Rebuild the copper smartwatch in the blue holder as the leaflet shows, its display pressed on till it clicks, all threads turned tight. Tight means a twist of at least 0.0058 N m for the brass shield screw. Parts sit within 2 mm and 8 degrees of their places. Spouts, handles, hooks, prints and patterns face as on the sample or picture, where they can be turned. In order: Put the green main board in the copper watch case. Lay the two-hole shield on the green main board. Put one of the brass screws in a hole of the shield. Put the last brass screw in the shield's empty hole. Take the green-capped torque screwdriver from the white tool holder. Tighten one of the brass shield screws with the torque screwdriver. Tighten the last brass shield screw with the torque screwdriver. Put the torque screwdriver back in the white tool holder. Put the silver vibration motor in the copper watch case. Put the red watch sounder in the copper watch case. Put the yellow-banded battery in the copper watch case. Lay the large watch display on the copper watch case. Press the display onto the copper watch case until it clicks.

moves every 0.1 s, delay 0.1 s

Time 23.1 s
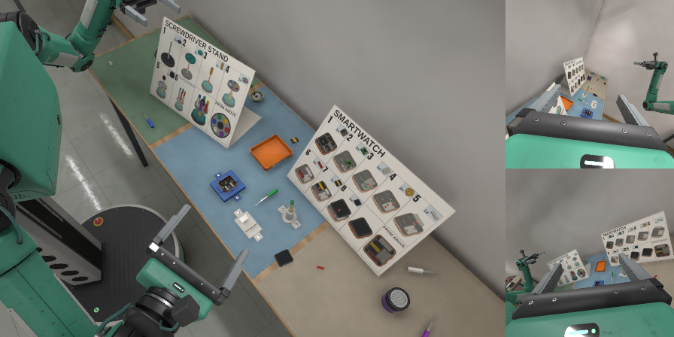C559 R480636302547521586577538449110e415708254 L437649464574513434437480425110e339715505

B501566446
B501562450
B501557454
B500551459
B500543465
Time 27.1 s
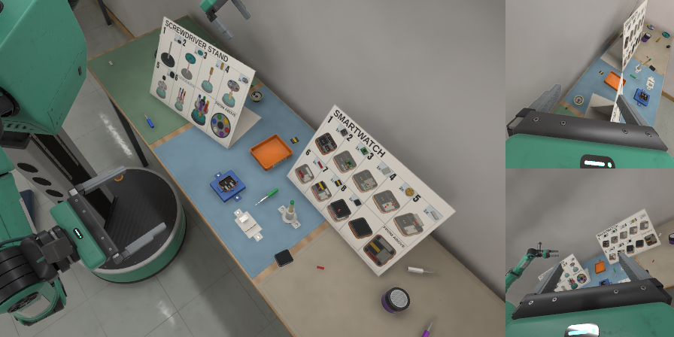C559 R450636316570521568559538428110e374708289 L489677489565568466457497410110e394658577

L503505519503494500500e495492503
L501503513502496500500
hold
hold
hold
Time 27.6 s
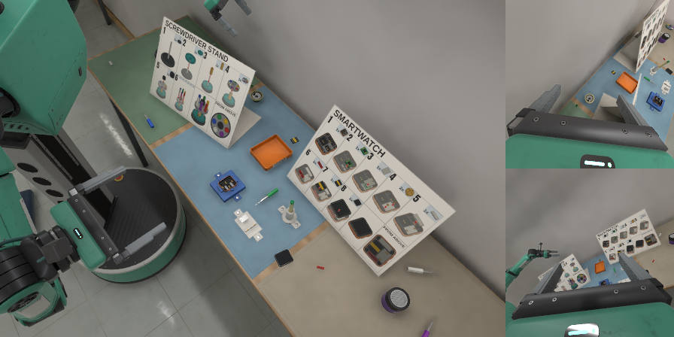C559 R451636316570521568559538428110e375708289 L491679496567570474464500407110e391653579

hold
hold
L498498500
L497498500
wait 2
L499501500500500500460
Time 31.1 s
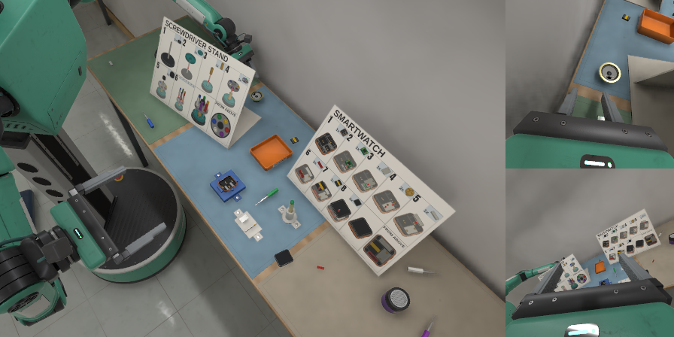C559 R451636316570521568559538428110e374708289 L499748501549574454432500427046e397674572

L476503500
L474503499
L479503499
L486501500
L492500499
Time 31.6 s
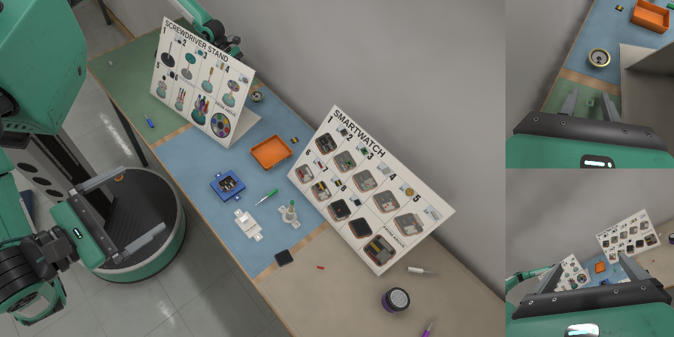C559 R450636316570521568559538428110e374708289 L488750501549574454432500427042e392670575

hold
L499499500
hold
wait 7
L499505500500502500485
L499510500500503499500
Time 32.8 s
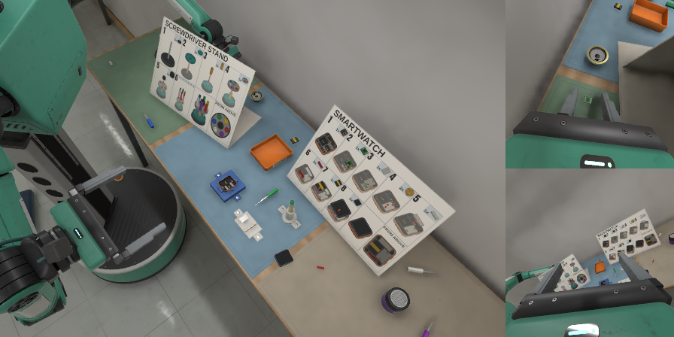C559 R451636316570521568559538428110e374708289 L487750501549574454432500427042e391669575

L499511500500503499500
L498509500500502500500
hold
L499504500
hold
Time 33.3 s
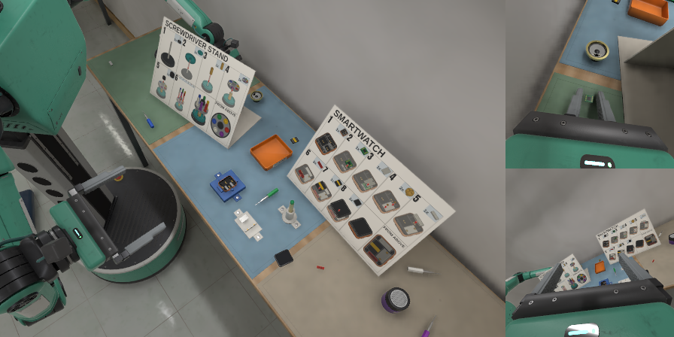C559 R450636316570521568559538428110e374708289 L487753501548574452429500429027e392671575

hold
hold
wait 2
L498501500501502501500
L498498500
hold
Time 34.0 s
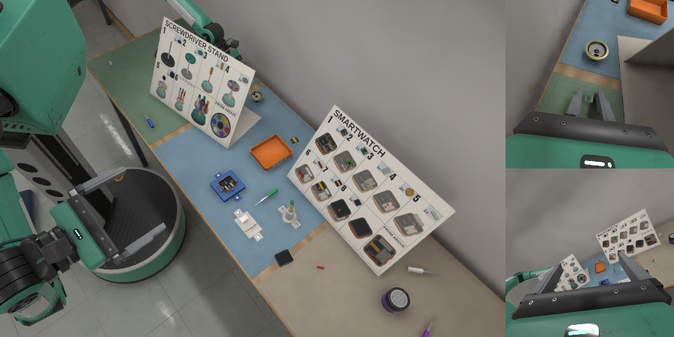C559 R451636316570521568559538428110e374708289 L487753501547574452428500430027e392671575

L499498500500501500500
hold
L499498500500500500497
hold
hold
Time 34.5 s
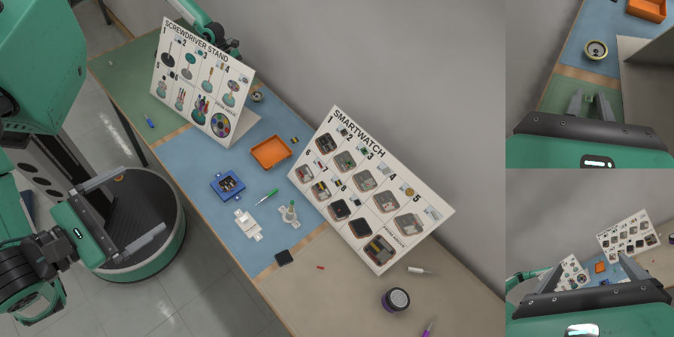C559 R450636316570521568559538428110e374708289 L486753501546574452428500431024e392671575

L499499500500500500497
hold
L499499500500500500497
hold
L499499500500500500497
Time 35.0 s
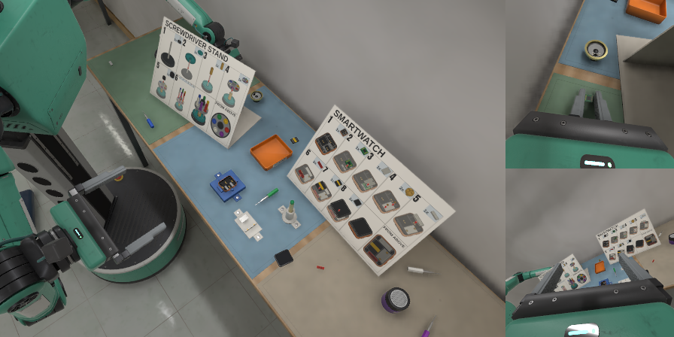C559 R451636316570521568559538428110e374708289 L486753501546574452428500431018e392671575

hold
L499499500500500499497
hold
hold
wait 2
L500491499
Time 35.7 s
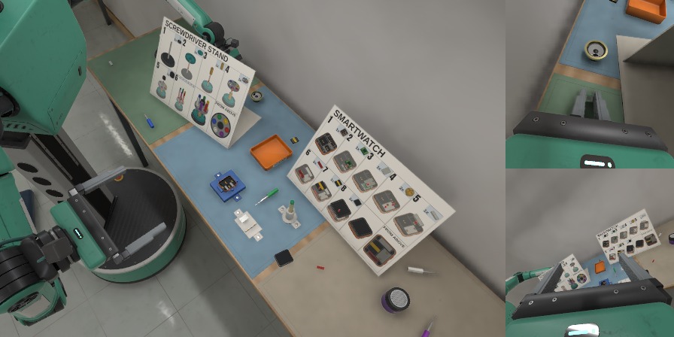C559 R451636316570521568559538428110e374708289 L486753502546574452428500431015e392671575

L500480499
L500466499
L500456499
L500447499500499500500
L501441499500497500500
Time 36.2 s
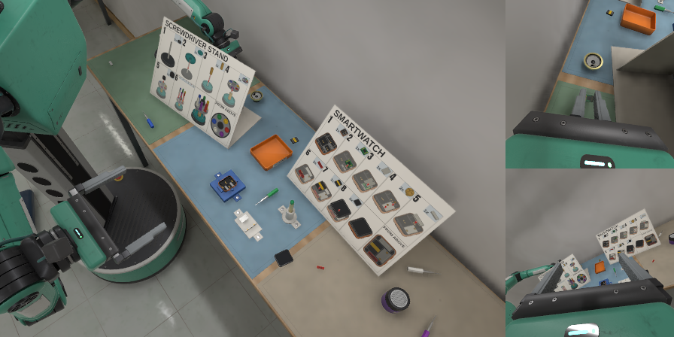C559 R451636316570521568559538428110e374708289 L487741501547574452428501431015e390665577

L501439498500494500500
L501439496500491500500
L500439494499489500500
L499440491499487500500
L497442485500487500500
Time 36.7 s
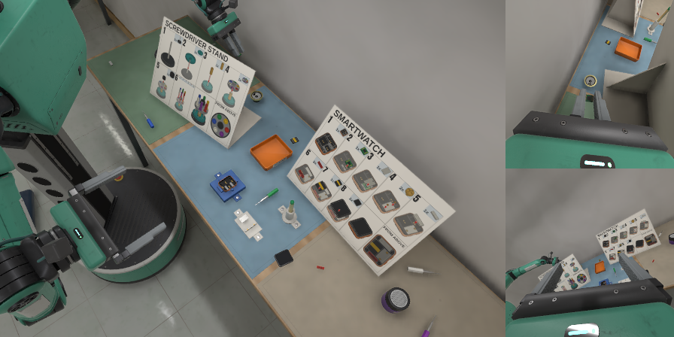C559 R451636316570521568559538428110e374708289 L487709500552574458437500422015e386654580

L496444480500487500500e515501496
L494451476500489500500e523505492
L493459473500491500500e528508490
L493467475500493500500e528510489
L494474479500495500500
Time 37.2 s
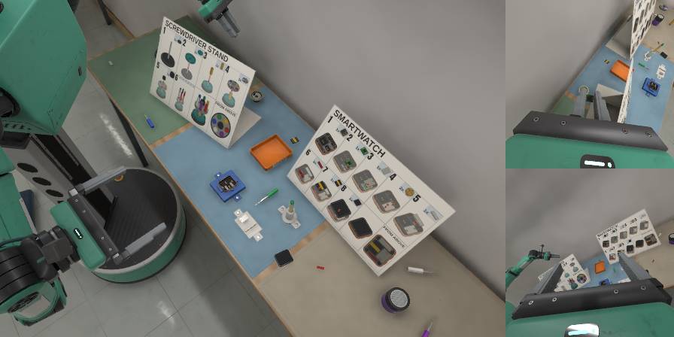C559 R450636316570521568559538428110e374708289 L485682489560574470455500411015e394655577

L495482485
L496488490
L497494496
L498498499499500500500
hold
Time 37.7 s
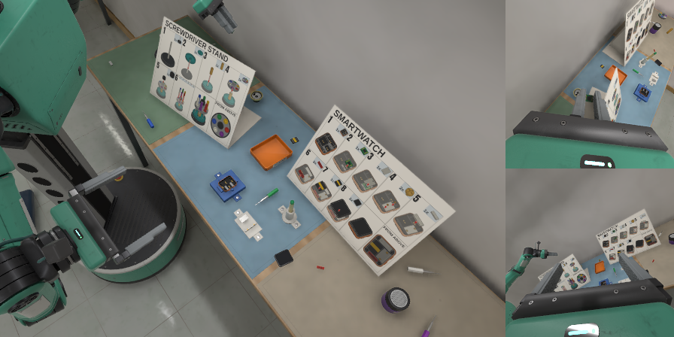C559 R451636316570521568559538428110e374708289 L483674482561574473459501409015e403657574

hold
hold
hold
B500498501
B501493504
B502484509
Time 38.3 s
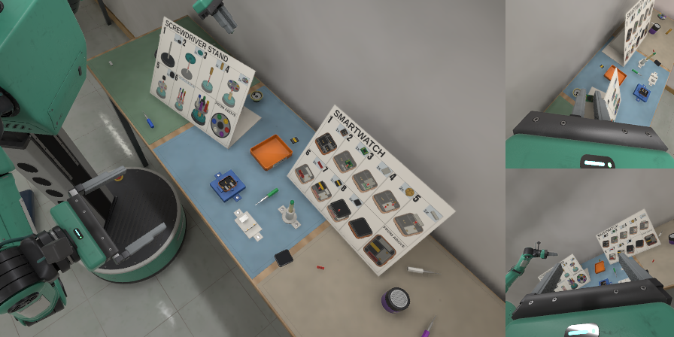C559 R451636316570521568559538428110e374708289 L483674482561574473459500409015e402657573

B503475515
B504467520
B505460524
B505452528
B506447531
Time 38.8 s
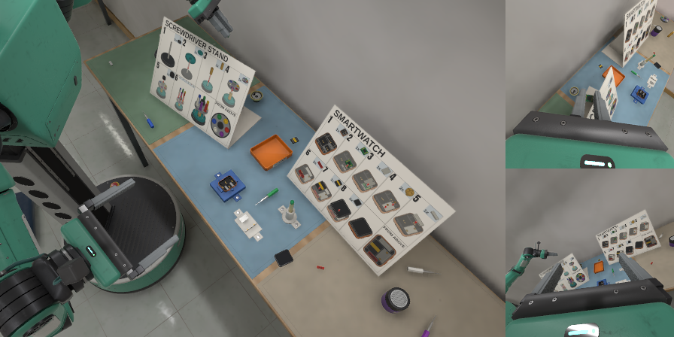C559 R457636309566521572563538432110e383708277 L480674476563574476465500406015e394657563

B508442535
B509437538
B509432540
B509430541
B510428542
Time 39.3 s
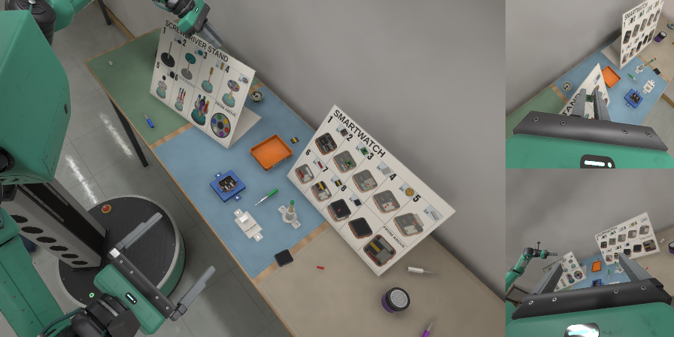C559 R473636294556521580571537441110e403708253 L473674463565574484477500403015e377657537

B510428543
B510429543
B510431542
B509433540
B508436538
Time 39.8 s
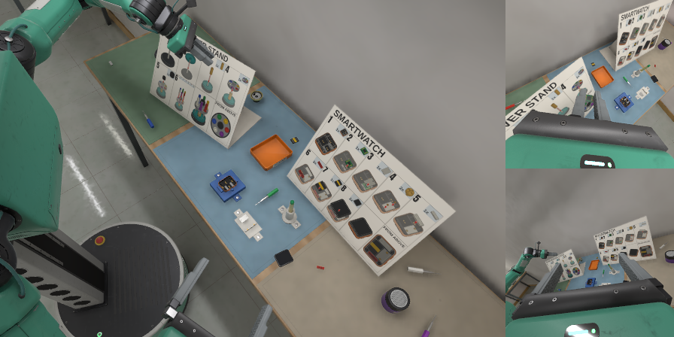C559 R494636278543521588580538453110e431708227 L468674445567574495493500400015e361657504

B507441535
B507446532
B506453528
B505459524
B504467520
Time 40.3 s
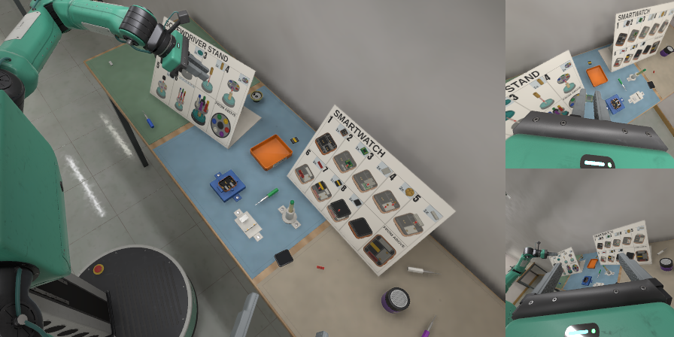C559 R512636268531521593585538463110e457708210 L466674431567574504505500400015e352657476

B503474515
B502483510
B501492505
hold
hold
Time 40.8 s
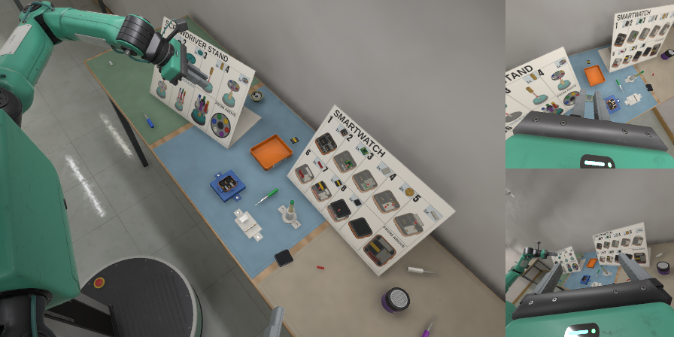C559 R520636265526521594587538467110e467708204 L465674425567574507510500401015e349657465

hold
hold
hold
L501505494500499500500
L502514490500498500500
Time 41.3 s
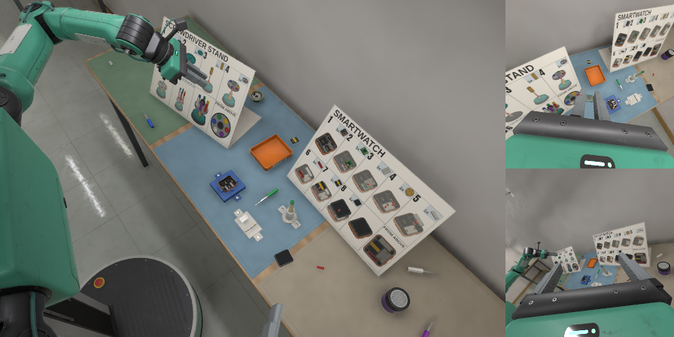C559 R520636265527521594587538467110e467708204 L465674426567574507510500401015e349657465

L505525484500496500500
L507533478500494500500
L510540472500491500500
L511545469501488500500
L511548467501486500500
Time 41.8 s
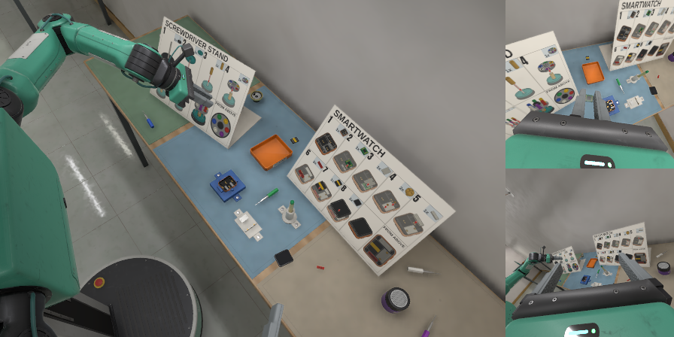C559 R520636266527521594587538467110e467708204 L469688416566574513520500402015e360667463

L511548467500485500500e544544478
L511548468500484500500e543543474
L510548469501485500500
L510547469501486500500e537537469
L510545470500487500500e543509480
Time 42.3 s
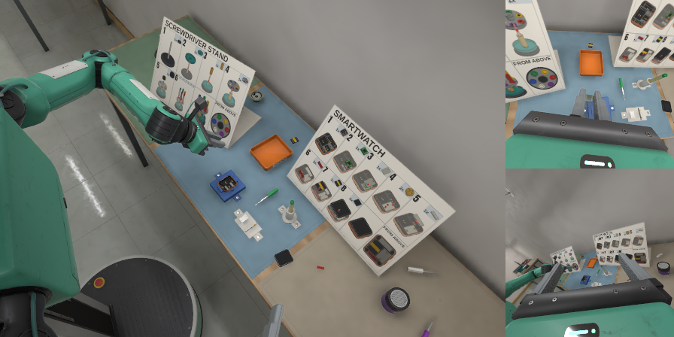C559 R520636265527521594587538467110e467708204 L475714400560574530545500411015e382690451

L509543473500489500500e547486490
L507539479500492500500e544480491
L504534485500494500500e532486492
L502528491e523490493
L500520496499498500500e513493496
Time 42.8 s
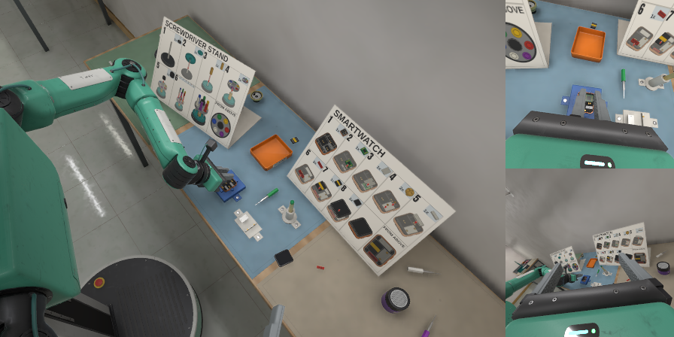C559 R520636265527521594587538467110e467708204 L480737387553574542561501421015e403689443

L498514499e507495498
L498506500e503497500
hold
L499500500
hold
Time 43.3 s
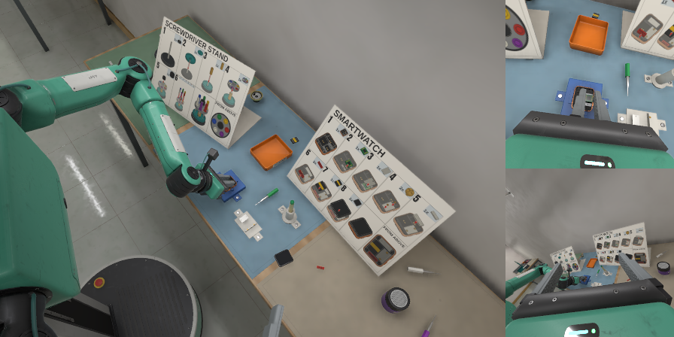C559 R520636265527521594587538467110e467708204 L480743386553574542562500422015e407686442

hold
hold
L498499501
L498499502
hold
hold
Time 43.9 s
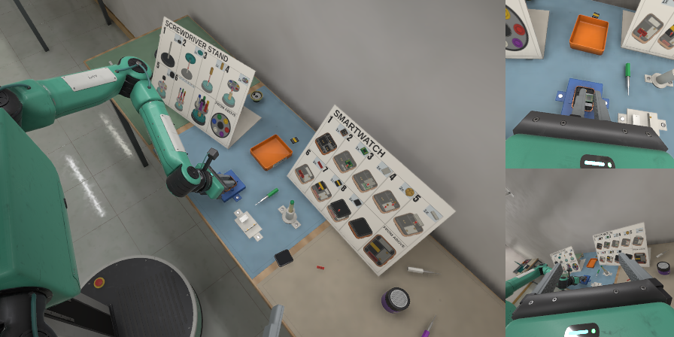C559 R520636265527521594587538467110e467708204 L480743386552574542562500422015e407686442

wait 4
L500502500
L500504499500501500500e504497499
L500505499e505496499
L500505499e505496499
L499505500e504498498
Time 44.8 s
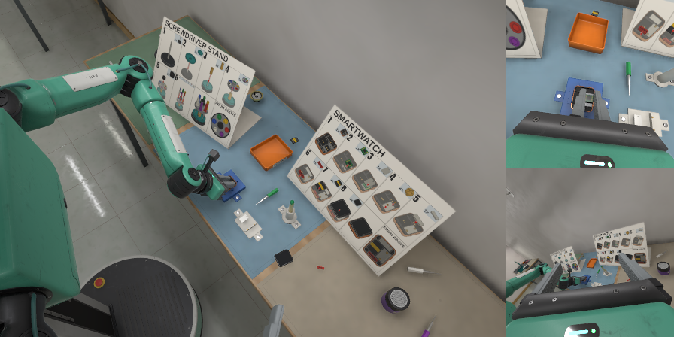C559 R520636265527521594587538467110e467708204 L481745386553574542561501421015e407686442

L499504500e503498499
hold
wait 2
L498500501
hold
hold
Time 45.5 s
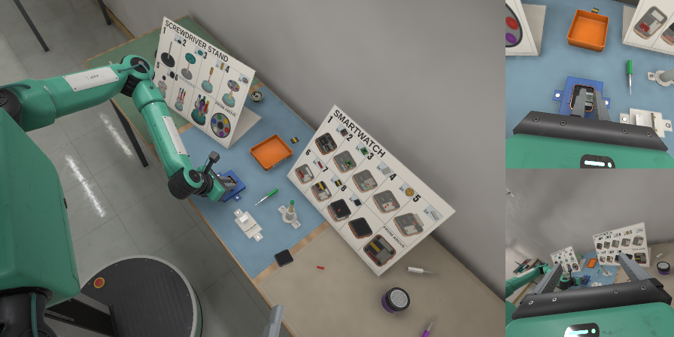C559 R520636265527521594587538467110e467708204 L481747386553574541561500421015e408685442

hold
L499500500500500500506
hold
hold
hold
hold
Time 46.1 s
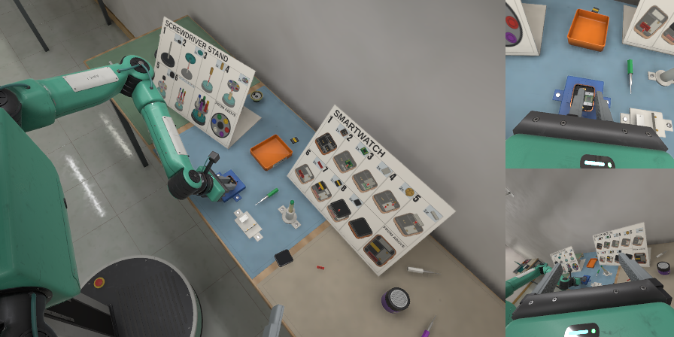C559 R520636265527521594587538467110e467708204 L481747385553574541561500421021e408685442

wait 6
L499491500
L500483498498500502500
L504480488493500509500
L509482474488500516524
L514488463483500522500e529493482
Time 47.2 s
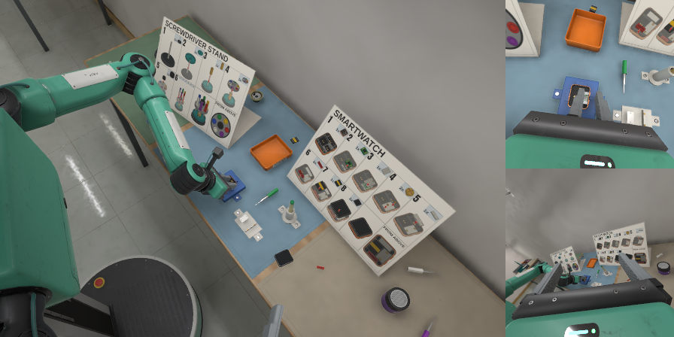C559 R520636265527521594587538467110e467708204 L482741382546581536561501421021e410683442

L515495457479500526500e531497476
L515500456479500526500
L513504459481500523500
L509512470486500517500
L504517482492500510500
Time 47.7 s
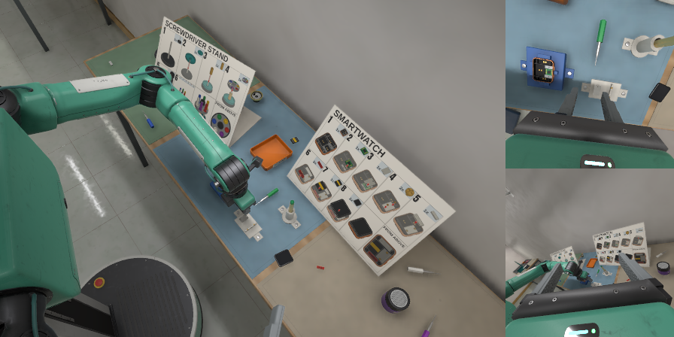C559 R520636265527521594587538467110e467708204 L491740360506600505561500421045e425683429

L500517493
L499512498
L499506500
L499501501
L499499501499500500500
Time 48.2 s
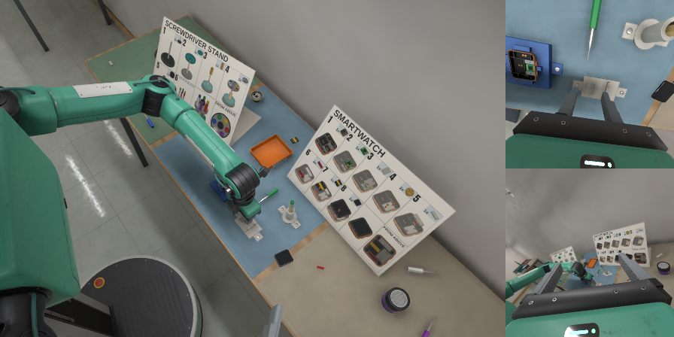C559 R520636265527521594587538467110e467708204 L491747357500600501561501421045e427687424

hold
hold
hold
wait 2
L499503500500500500497
L499507500500500500496
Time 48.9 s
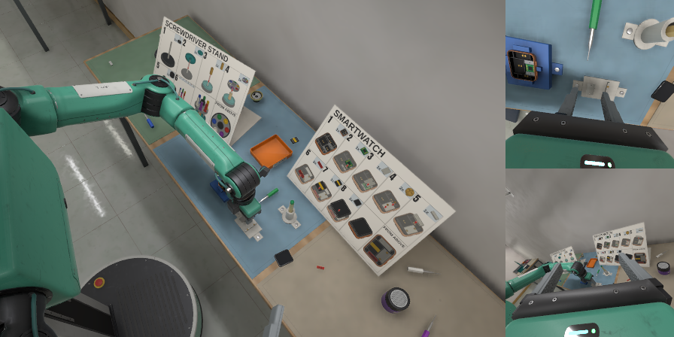C559 R520636265527521594587538467110e467708204 L491747357500600500561500421045e427687424

L499509500500499500497
L499509500
L499508500500500500497
L498507501
L498504501500500499497
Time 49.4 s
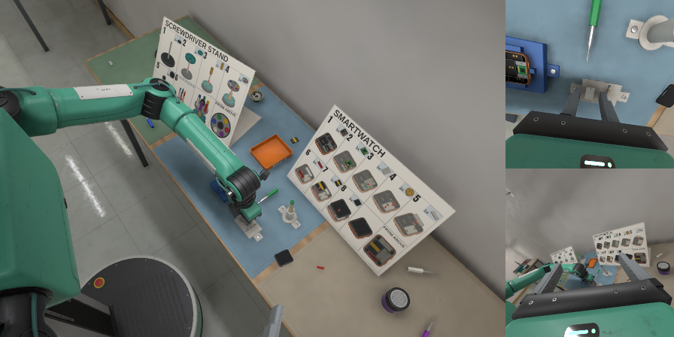C559 R520636265527521594587538467110e467708204 L492752357500600500562500421036e427689423

hold
L499499501500500500497
hold
L500499500500500500497
hold
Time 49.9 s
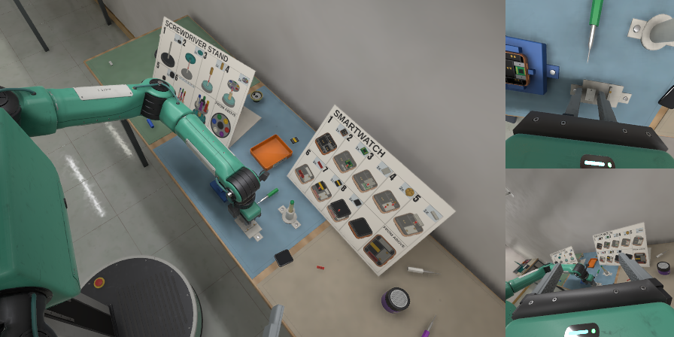C559 R520636265527521594587538467110e467708204 L492753357500600500562500421027e426689423

L499499500500500500497
hold
L498499501500500500497
hold
L499499501500500499497
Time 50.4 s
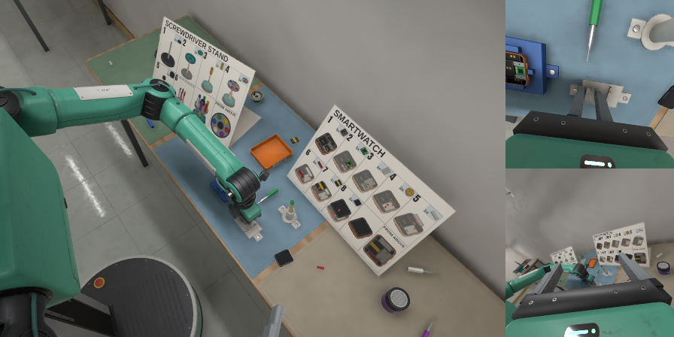C559 R520636265527521594587538467110e467708204 L492753357500600500562500421021e426689423

L499499500
L499499500500500500497
hold
L499499500500500500497
hold
hold
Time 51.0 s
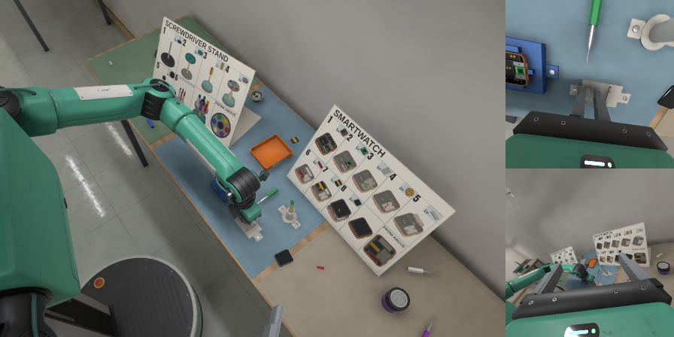C559 R520636265527521594587538467110e467708204 L492753357500600500562500421016e426689423

hold
L499491501
L498482502
L496471508
L491467516
L485474532
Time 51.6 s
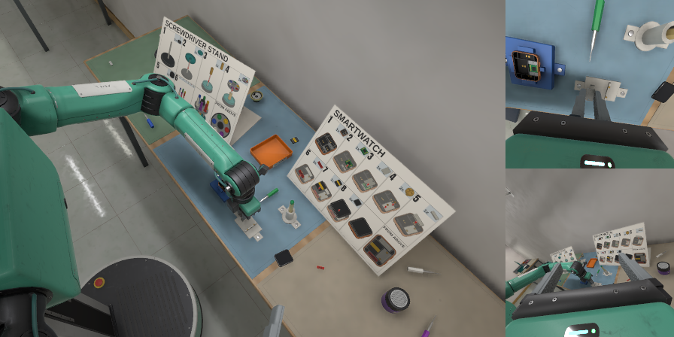C559 R520636265527521594587538467110e467708204 L491744359500600500562500421016e426686425

L478487546
L477497549
L479503544
L484511532
L490516520
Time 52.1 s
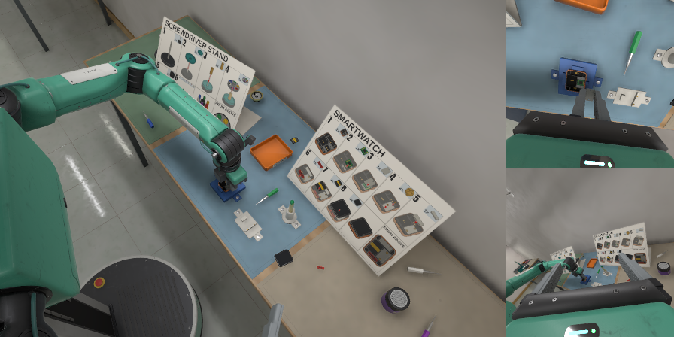C559 R520636265527521594587538467110e467708204 L481741381500600500562500421016e412681441

L495516510
L498511503
L499506500
L499502500
hold
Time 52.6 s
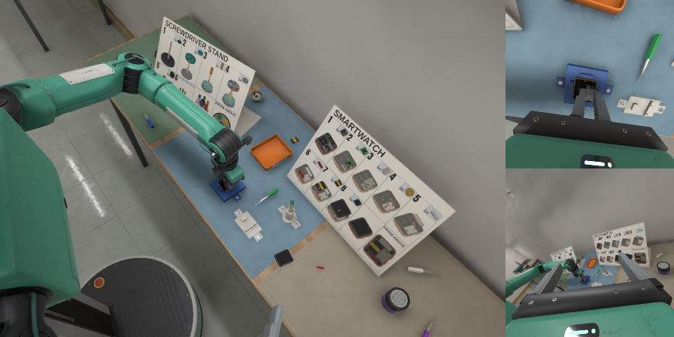C559 R520636265527521594587538467110e467708204 L479747384500600500562500421016e408683443

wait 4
L499502500
L499505500
L498505500
hold
hold
